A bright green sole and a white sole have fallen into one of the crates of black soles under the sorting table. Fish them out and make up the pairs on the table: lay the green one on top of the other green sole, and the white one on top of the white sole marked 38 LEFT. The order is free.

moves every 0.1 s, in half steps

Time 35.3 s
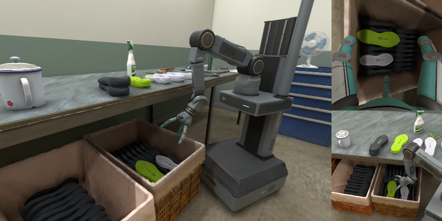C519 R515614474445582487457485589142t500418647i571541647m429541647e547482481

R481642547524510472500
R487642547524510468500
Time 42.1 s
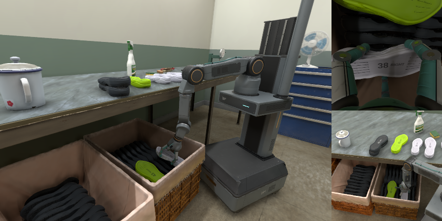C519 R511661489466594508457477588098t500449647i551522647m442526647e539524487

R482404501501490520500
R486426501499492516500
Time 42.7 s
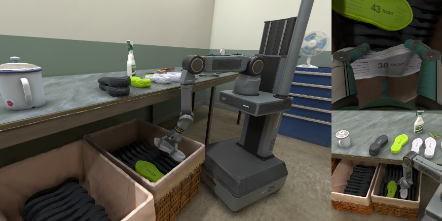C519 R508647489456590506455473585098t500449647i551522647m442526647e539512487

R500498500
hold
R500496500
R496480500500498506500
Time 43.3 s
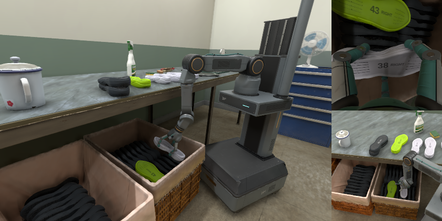C519 R507645489454589505455472585098t500449647i551522647m442526647e539510487

R485402489492486525500
R492380476486484527500
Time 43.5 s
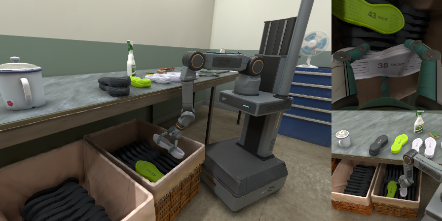C519 R506638488449586502454470584098t500449647i551521647m442526647e539506487

R502370464482480527500
R521372448479480521500
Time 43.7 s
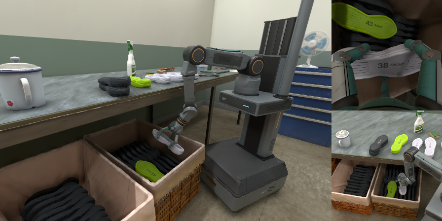C519 R505631487444583498453470583097t500449647i551521647m442526647e540498488

R540380433477478516500
R557390422476478508500
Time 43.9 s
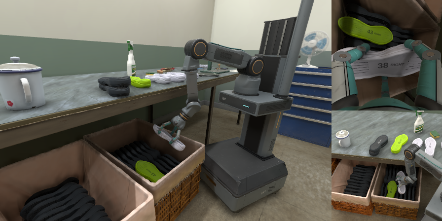C519 R507618481439578488449472581097t500449647i551521647m442526647e542491487

R566398415476478502500
R572404413478480497500
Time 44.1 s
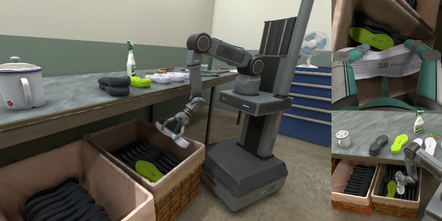C519 R512610474439576480445477580097t500449647i551521647m442526647e545484485

R576406413480480495500
R575402417482482493500
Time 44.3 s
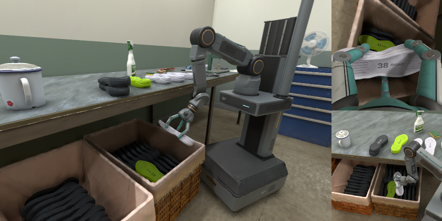C519 R518603467441576472440482578097t500449647i551521647m442526647e548477482

R569392425483486493500
R556380436488490495500
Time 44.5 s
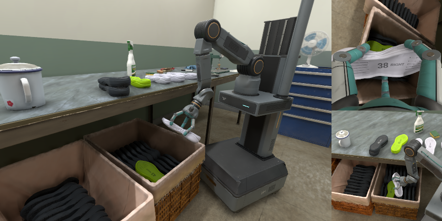C519 R522597462443575467437485576097t500449647i551521647m442526647e553469479

R545368449492492499500
R530360464496496502500
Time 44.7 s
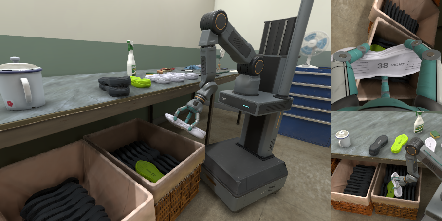C519 R526588456445575463435489575097t500449647i551521647m442526647e560460478

R519354479498500504500
R507350491500502506500
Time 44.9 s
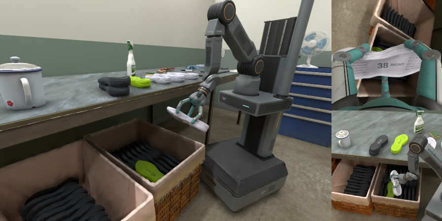C519 R529577453444574462434489575097t500449647i551521647m442526647e568449479

R502348500503504508500
R497350510503506508500
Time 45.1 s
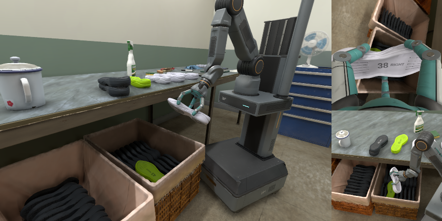C519 R529562453442573463435487575097t500449647i551521647m442526647e578439484

R493350520503508510500
R488354535501510510500
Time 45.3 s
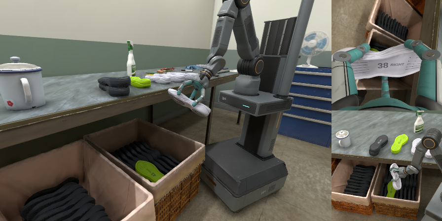C519 R529550454440572465437485576097t500449647i551521647m442526647e587431489

R483358547501512510500
R472368562501516510500
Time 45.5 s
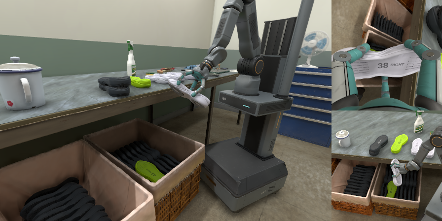C519 R528542456438571466439484578097t500449647i551521647m442526647e597424496

R463378575501518508500
R452392587502520504500
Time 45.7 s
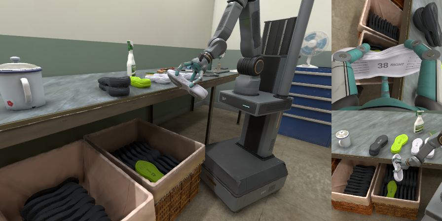C519 R525529462434569470444482581097t500449647i551521647m442526647e604421502

R444404596504520500500
R441420600504522494500
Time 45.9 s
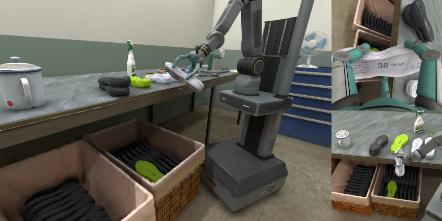C519 R521521470432569474448481584097t500449647i551521647m442526647e610418507

R439432600505520490500
R435444607505522486500
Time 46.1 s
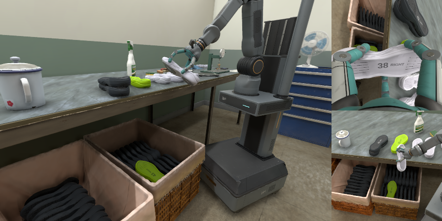C519 R516516477433571478453481586097t500449647i551521647m441526647e612418510

R432452617507522480500
R426462627508524475500
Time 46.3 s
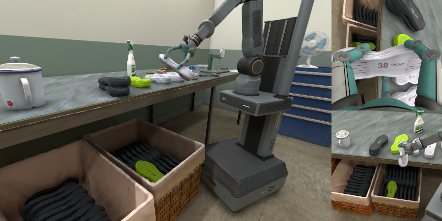C519 R511512486435574483457482588097t500449647i551521647m441526647e612417512

R423472636508524469500
R425484635510522463500
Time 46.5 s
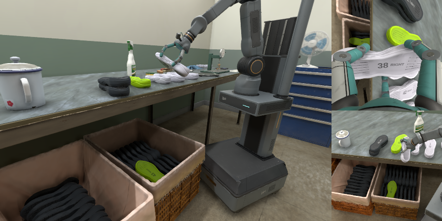C519 R505509496440579488461484591097t500449647i551521647m441526647e609418513

R429496631507520459500
R438506620507518455500
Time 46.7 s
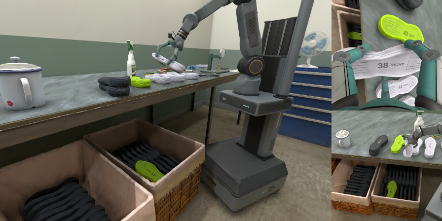C519 R500509506448585493464486592097t500449647i551521647m441526647e602420515

R447512610507518451500
R454516597507516449500
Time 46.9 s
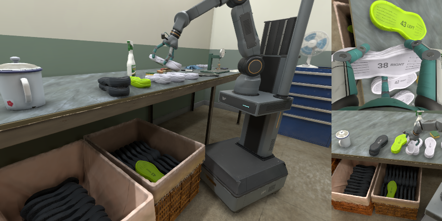C519 R495510516459591496467489594097t500449647i551521647m442526647e594423517

R462518589507514449500
R469518578505512452500
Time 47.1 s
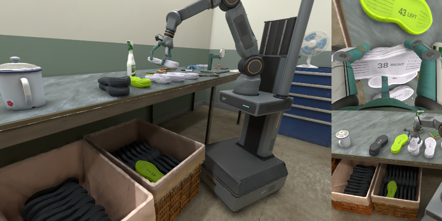C519 R492512523472596499469492595097t500449647i551521647m442526647e585428519

R475518570505510454500
R480514555503508460500
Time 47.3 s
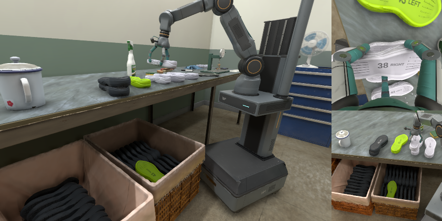C519 R491513529485599501471495595097t500449647i551521647m442526647e576433522

R485512545504506468500
R490506529503504478500
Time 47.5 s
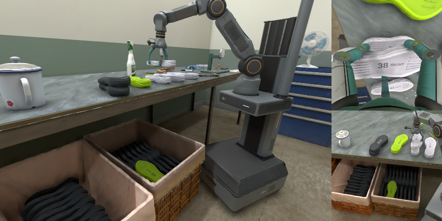C519 R489514533495600502472497596097t500449647i551521647m442526647e570438524

hold
hold
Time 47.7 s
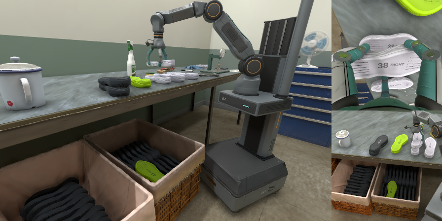C519 R489515535500600502473498596097t500449647i551521647m442526647e567441524

hold
hold
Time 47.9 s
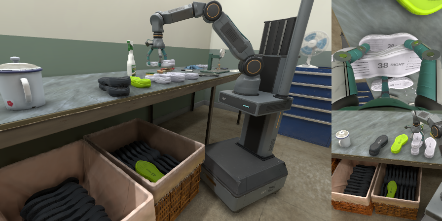C519 R489515535500600503473498596097t500449647i551521647m442526647e566442524

R502498500
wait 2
R496510504
R491522509
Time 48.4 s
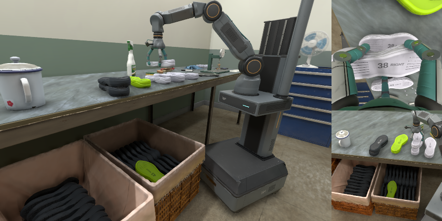C519 R489515535500600503473498596097t500449647i551521647m442526647e566442524

R481542517500500498500
R475554522500500496500
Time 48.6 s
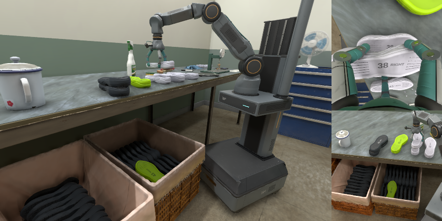C519 R488518536500600503473498596097t500449647i551521647m442526647e564443525

R475564522
R481562517
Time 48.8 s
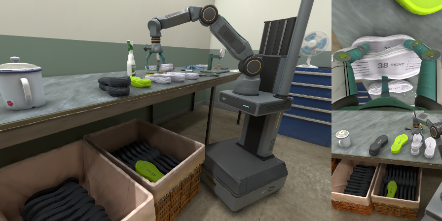C519 R485523538502600502473498596097t500449647i551521647m442526647e561447526

R489554511
R494544504
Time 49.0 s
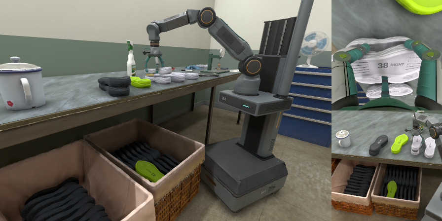C519 R484528539502600502473498596097t500449647i551521647m442526647e559449527

R498528502
hold
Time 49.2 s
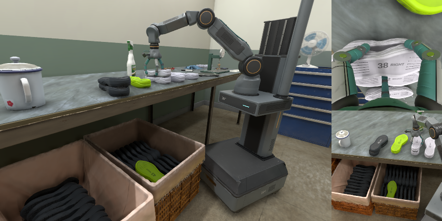C519 R484530539502600502473498596097t500449647i551521647m442526647e558450527

hold
hold
hold
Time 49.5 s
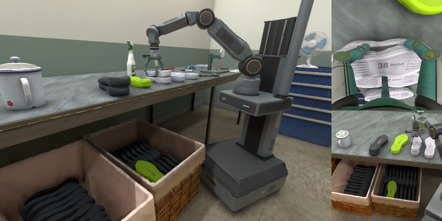C519 R484532539502600503473498596097t500449647i551521647m442526647e558450527

Rt500500501i484494500m520492501
Rt500488502i498503503m506500503
Rt500478501i515513502m492509501
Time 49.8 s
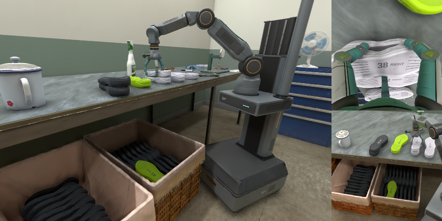C519 R484531539502600503473498596103t500443649i553522648m441526648e558450527

Rt500474498i519516499m486512499
Ri518519496m487515497
